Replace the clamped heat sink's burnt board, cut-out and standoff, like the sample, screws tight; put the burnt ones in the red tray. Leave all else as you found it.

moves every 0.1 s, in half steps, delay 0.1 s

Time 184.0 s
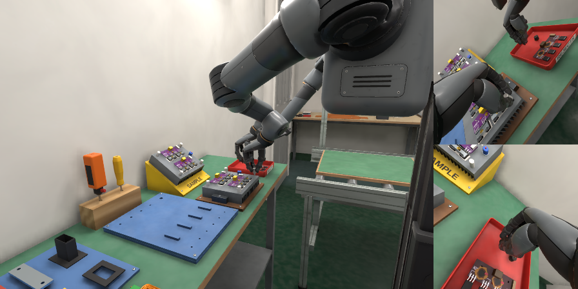C514 R530591550500600500412500547003t517537623i525559625m506554623r486543556e614484517 L536586493500600500568500427004t517464623i524444624m506445625r486457557e507502405

R499528498 L497520499e507526492
R500530500 L498516501e508522494
R499528498 L500508500e505512497
R500520500
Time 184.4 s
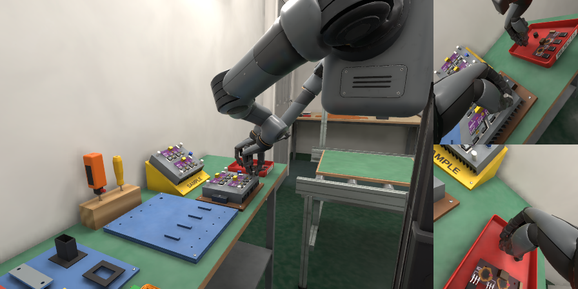C514 R530597550500600500412500547003t517537623i525559625m506554623r486543556e613489516 L535590493500600500568500427004t517465623i524444624m506445625r486457557e509506404

R500512500
hold
hold
Rm500502501
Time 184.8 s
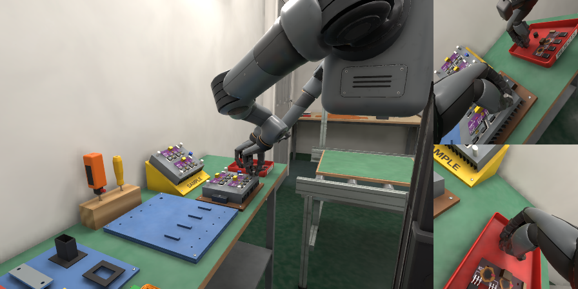C514 R530599550500600500412500547003t517537623i525559625m506554623r486543556e613492515 L535590493500600500568500427004t517465623i524444624m506445625r486457557e509506404

Rt501506498i499493497m500501501 L499502498t501486496i500506498m500507496
R499498498t500502499i500498499 L497508499t502477491i499511496m500512494r500501501
Rt500499500i500501500m500501500 L497516499t504469486i499515494m500515491
R500498500t500499500i500501500 L497522499t505465482i499517492m500517490
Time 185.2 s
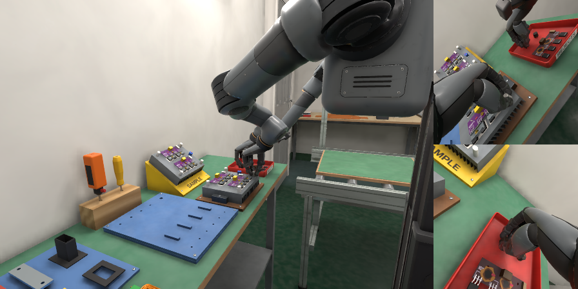C514 R530599550500600500412500547004t517537623i525560625m506554624r486543556e613492515 L535590493500600501568500427002t517464623i524445624m506446624r486458557e509506404

Rt500498500i500501500m500503500 L497526499497500499500t505462479i499518491m500518489r500499499
Rt500497500i500502500m500504500 L496526497t506461478i498519491m500519489
Rt500494500i500504499m500509500r500499502 L492524498
Rt500491500i501508499m500515501r500498505 L491524500
